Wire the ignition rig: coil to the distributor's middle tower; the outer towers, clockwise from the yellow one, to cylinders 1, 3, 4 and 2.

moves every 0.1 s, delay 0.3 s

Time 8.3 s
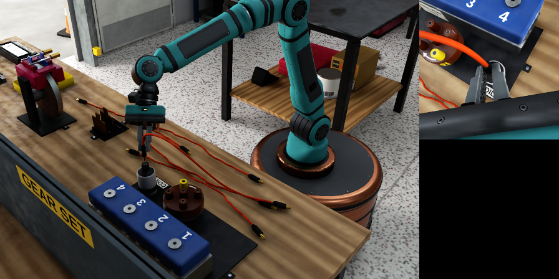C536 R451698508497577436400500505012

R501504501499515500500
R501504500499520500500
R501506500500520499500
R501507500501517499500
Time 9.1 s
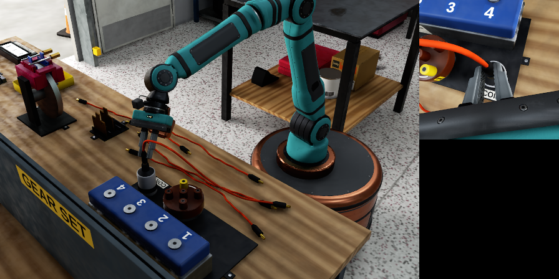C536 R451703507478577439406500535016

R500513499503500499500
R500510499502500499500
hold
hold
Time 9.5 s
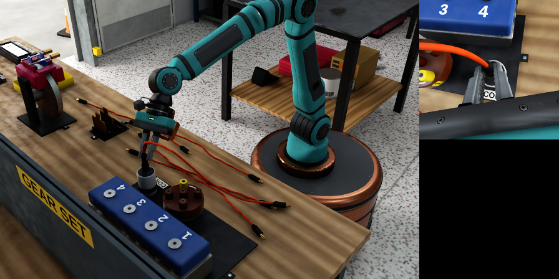C536 R451705507475577441408500539016

R500509499503500498500
hold
R500509499502500499500
hold
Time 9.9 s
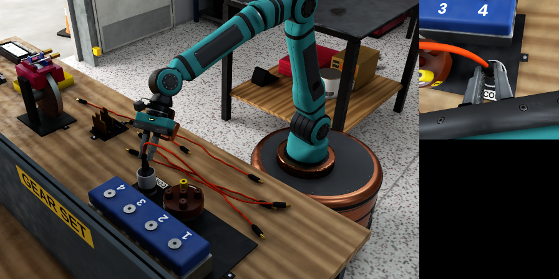C536 R451705507475577441408500539016

hold
hold
R500503500501500499500
R501498500500500500500
R501497500
R501496500
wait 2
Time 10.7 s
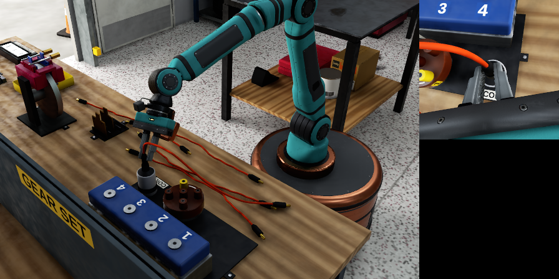C536 R451705507475577441408500539016

R501498501
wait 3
R501498501500500500511
hold
hold
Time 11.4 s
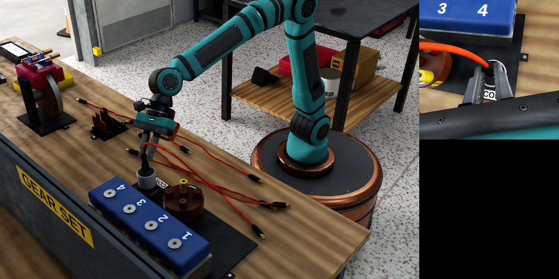C536 R451705507475577441408500539016

hold
R501498503
R503496506500499500500
R508492511500496503500
R518488518502489508500
R527486521504481516500
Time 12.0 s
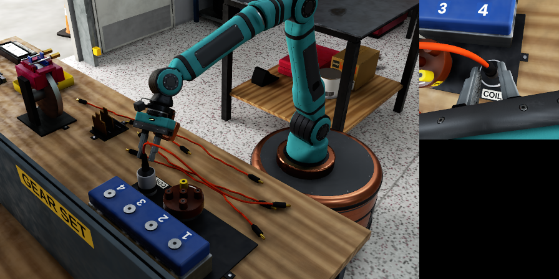C536 R452705507475577441408500539027

R535485517506472524500
R538485510508466530503
R539486503510462534500
R538486498510461536500
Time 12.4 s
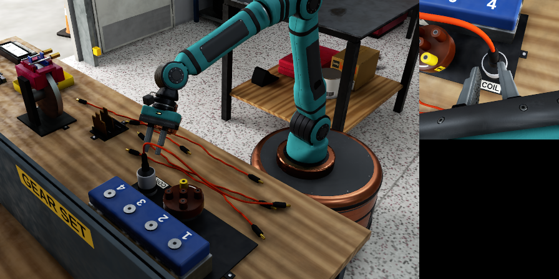C536 R459701513475575439404486522027

R537487494510461536500
R537488491510460535500
R538490489511460534500
R539490486510459533500
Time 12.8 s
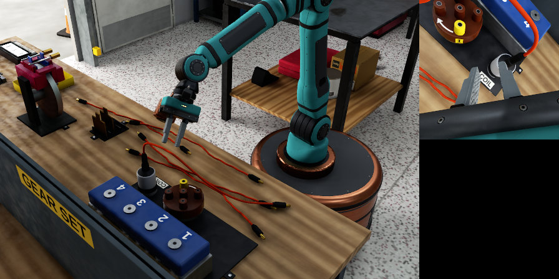C536 R471696514473571435416450479030

R539492484509457532500
R539493482508456531500
R540493480507455530500
R541493478506454528500
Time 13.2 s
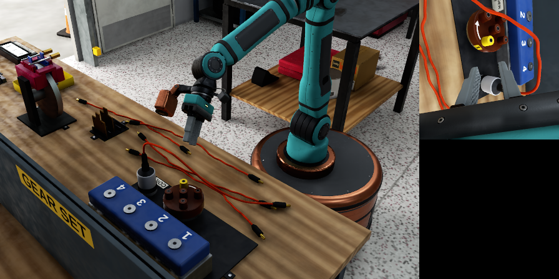C536 R486693510477569431468428439030

R541494476504453527500
R540495474502452526500
R540496474499451524500
R540498474497451522500
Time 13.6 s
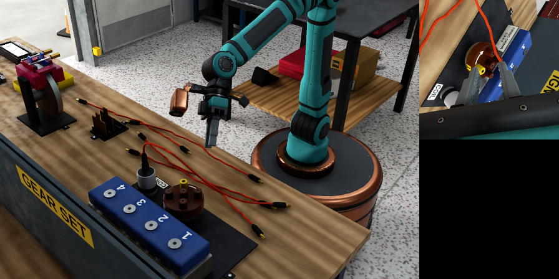C536 R501690503491569428537435433030

R539499476495451521500
R538501478494450521500
R536504481493449520500
R534509485492449518500
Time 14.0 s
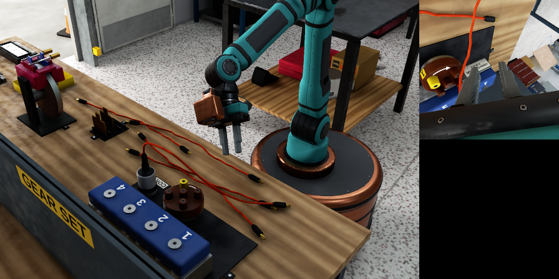C536 R516690493514570430586457474030

R532513489491449516500
R529518493492448514500
R527524498494447513500
R524531503497446510500
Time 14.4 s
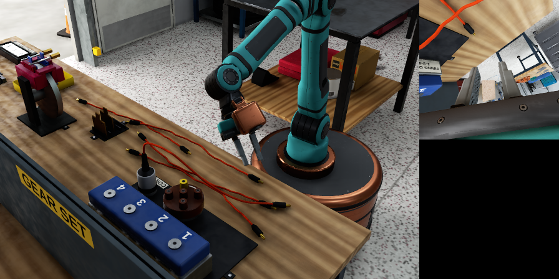C536 R530692485538571441591483538030

R521537510500446507500
R519542513502448503500
R519544515503453500500
R519541513503462498500
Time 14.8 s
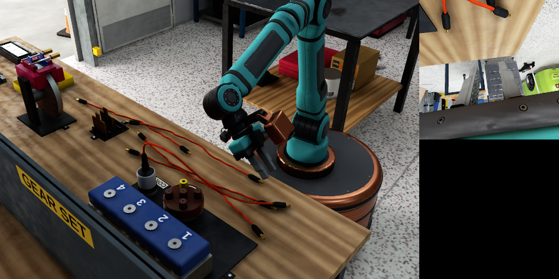C536 R542702484558577473539503592030

R515531510503477498500
R510519506502489499500
hold
hold
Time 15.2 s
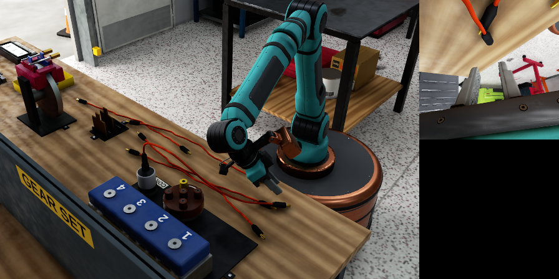C536 R549719489563577510483501599030

R500499501
hold
hold
hold
hold
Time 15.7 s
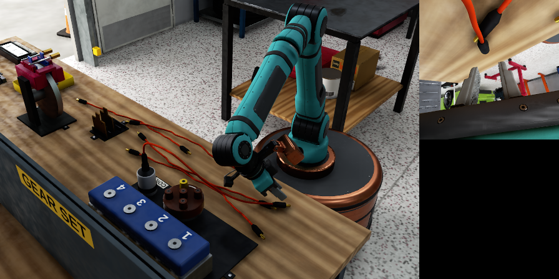C536 R550722490562577514478500597030

R500498501
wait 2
R500504501500502499500
R500511500501504497500
R500519499501504497500
R501522500500504498500
R501518500
R501512501
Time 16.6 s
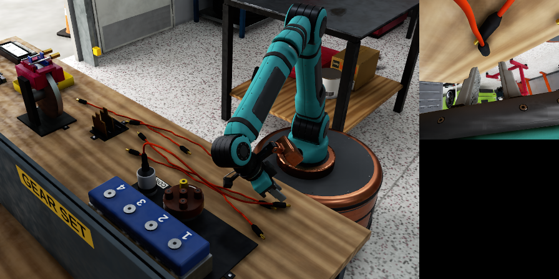C536 R550724489564576513480500598030

R500506501500500500500
hold
hold
hold
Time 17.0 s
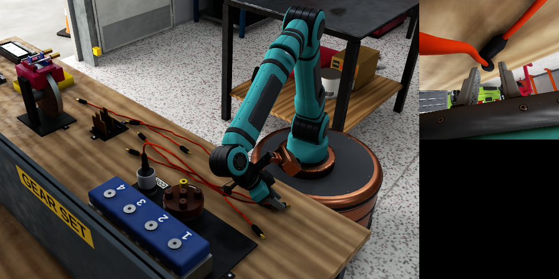C536 R550732489566574511483500599030

R501498501500500500470
hold
hold
hold
hold
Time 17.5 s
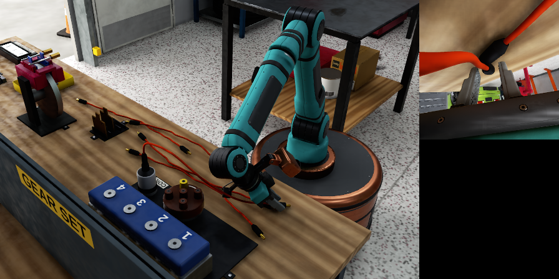C536 R550732489566574511483500599027

hold
hold
R500493501
R498486501499501502500
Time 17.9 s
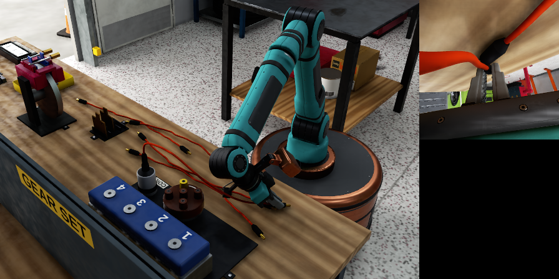C536 R550732489566574511483500599010

R491474501497502507500
R482464500494502514500
R470458499490503524500
R459458498486504533500
R450460498484504538500
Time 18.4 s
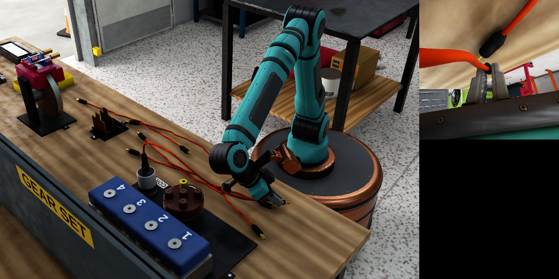C536 R549728489564576510485500599010

R444460497483503541500
R440462497486499543500
R438462498490496544500
R435466498496492544500
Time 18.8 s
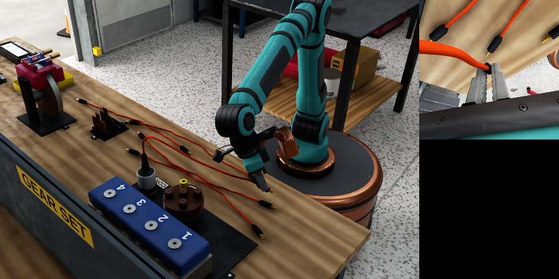C536 R532711487526596491486513598010

R435471498501491541500
R441483495504491533500
R450494493505494523500
R465502493503496513500
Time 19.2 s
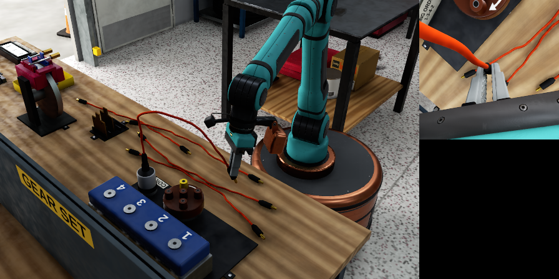C536 R511700486479595479474515595010

R480504496
R492503499
hold
hold
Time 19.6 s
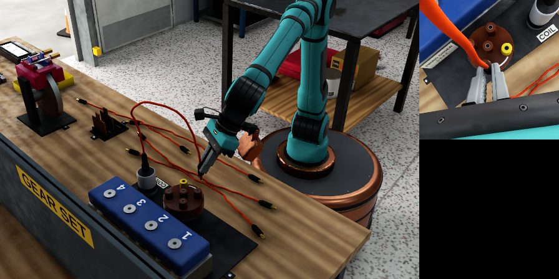C536 R491696483450584479462500593010

hold
hold
hold
R493500498
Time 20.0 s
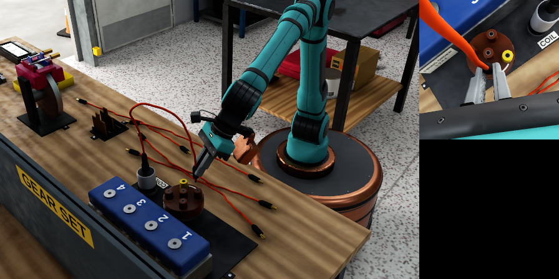C536 R490697483450584479462500592013

R486501494500501501500
R480504492
R480505493
R485506496
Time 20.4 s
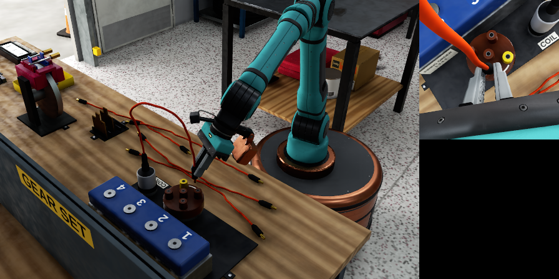C536 R488697482450584479462500593015

R492506498
R497506499
R500507500500498501500
R500506501500492500500
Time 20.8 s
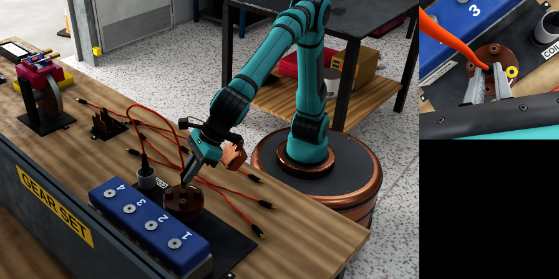C536 R481700479449584480463500593015

R501504502500485500500
R500505502500481500500
R500505501500480500500
R500507501500483500500
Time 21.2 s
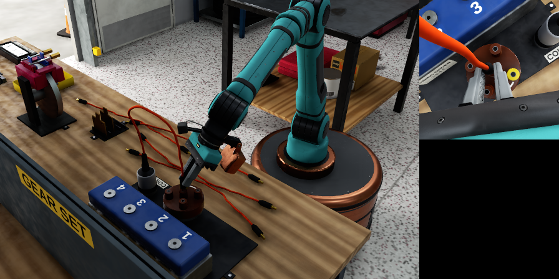C536 R481703479450584477457500590015

R500508501500487500500
R500509501500492499500
R499511501502497498500
R499512500
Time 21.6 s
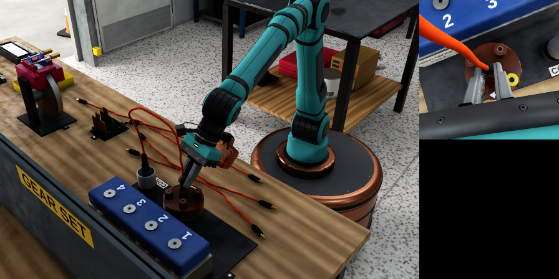C536 R481704479457583465437500577015

R500513500502500498500
hold
R500509501501500499500
R500509500502500498500
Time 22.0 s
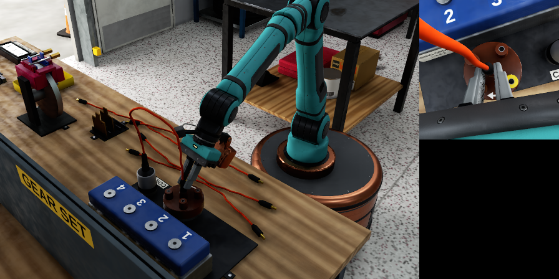C536 R481706479459584463433500574016

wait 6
R500503501501500499500
R500498501500500500500
R500497501
hold
hold
R500496501
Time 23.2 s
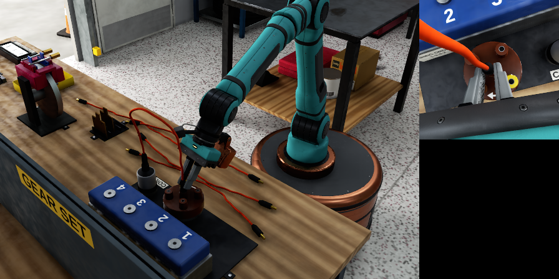C536 R481706479460584464433500574015

R500495501
hold
hold
hold
hold
R501498501500500500500
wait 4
R500498501500500500512
hold
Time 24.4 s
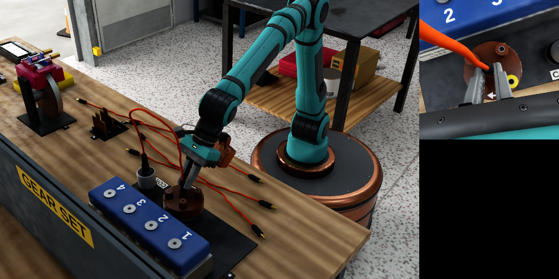C536 R481706479460584464433500574015

hold
hold
R503497503
R506496506499500501500
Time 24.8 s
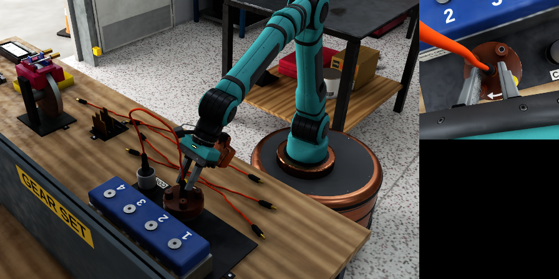C536 R481706479460584464433500574027

R513494513
R522494521
R531494528
R538495533
R539497540498504497500
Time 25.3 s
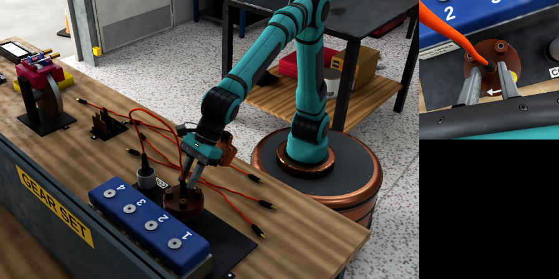C536 R484705482459584463433500574027

R536498548494509492500
R524498555489517485503
R509497559483525478500
R494498561482532472500
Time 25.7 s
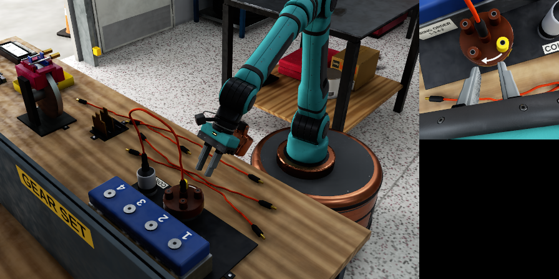C536 R495704493459584463434501575027

R484499561484534468500
R477501560487533464500
R471502558490532462500
R469505556492529459500
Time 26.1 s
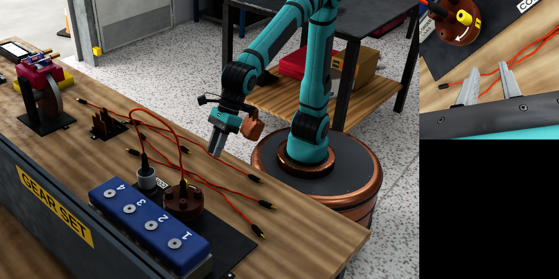C536 R500703514470585458463530588030

R468507554493527457500
R469513551494524455500
R472518546495521453500
R477526538496516453500
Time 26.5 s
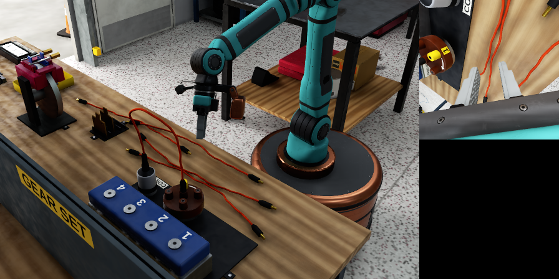C536 R490705536495588453521547586030

R483534529498512456500
R491535518499507466500
R498528506500503480500
R503516500500501492500
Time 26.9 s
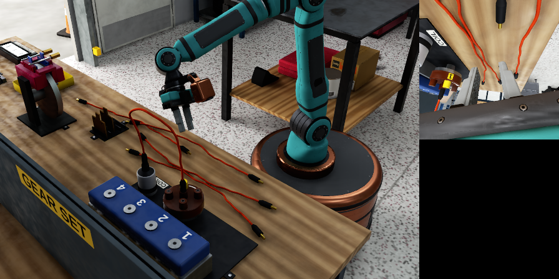C536 R478713555536574443570519569030

R503507498
hold
R501500500
hold
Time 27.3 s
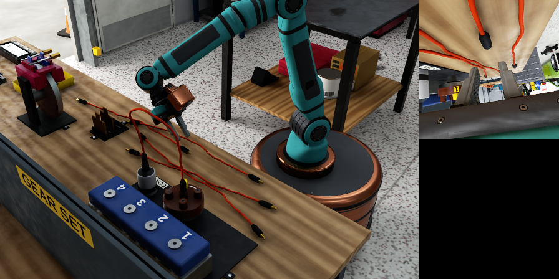C536 R477722557550563441576500565030

hold
hold
hold
R501499499
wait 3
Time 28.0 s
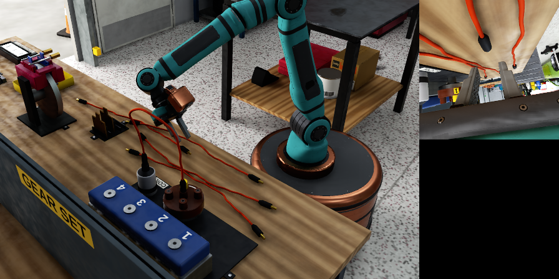C536 R477723557550563441576500565030

R501505501500500499500
R501512502
R501520502
R502522501
R502519501
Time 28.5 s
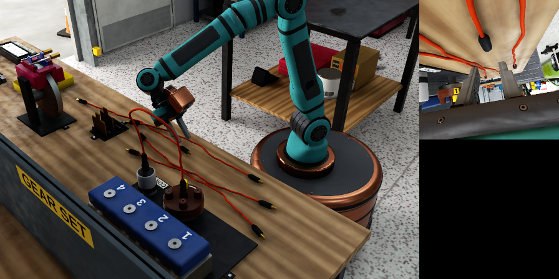C536 R477724557551563441576500565030

R501513501
R501506501
hold
R501499500
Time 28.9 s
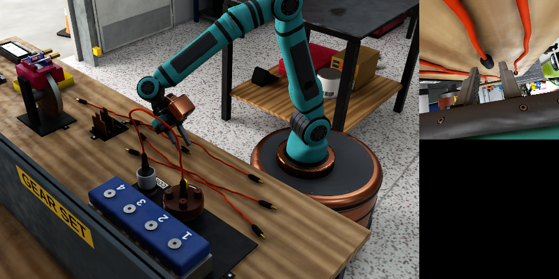C536 R477732557551563441576500565030

R500499500500499500470
hold
R501499500500500500500
hold
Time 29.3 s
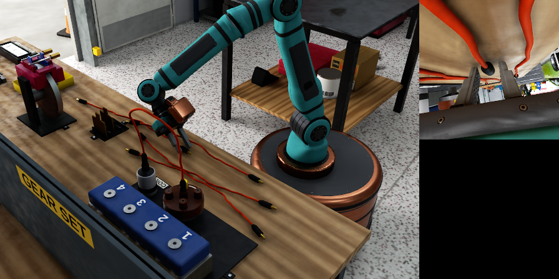C536 R477733557551563441576500565030

hold
hold
hold
R501493501501499500500
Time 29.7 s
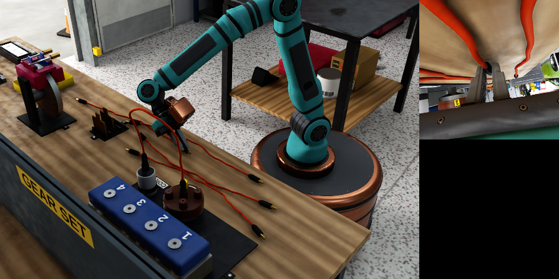C536 R477733557551563441576500565010

R504485501502497501500
R513474500507489503500
R523466500514480504500
R533464500522470506500
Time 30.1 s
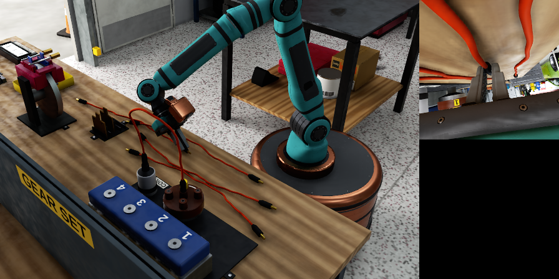C536 R477732557552563442575499566010

R539468501529464507500
R542471500534462509500
R541473498535462510500
R540475491533464513500
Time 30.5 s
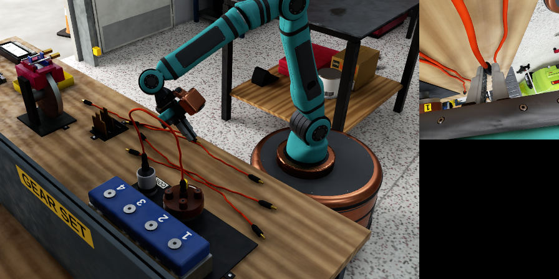C536 R488719558560578480549485586010

R539477484529465515500
R539479475524466517500
R539480469519467518500
R539481462514467519500
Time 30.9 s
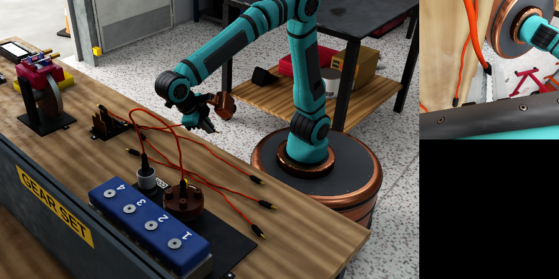C536 R501711556545583534516456588010

R539481455510466519500
R539483449507465518500
R539484444504464517500
R538485441501465515500
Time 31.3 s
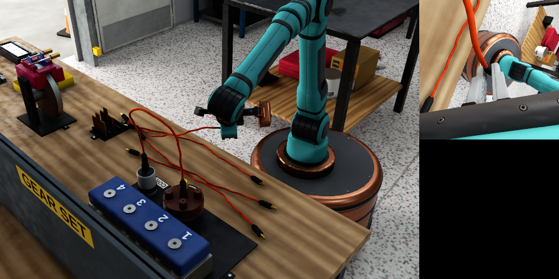C536 R516704543502577564493436577010

R536485437499466514500
R530486433497469513500
R524486428494472513500
R513487425491476511500
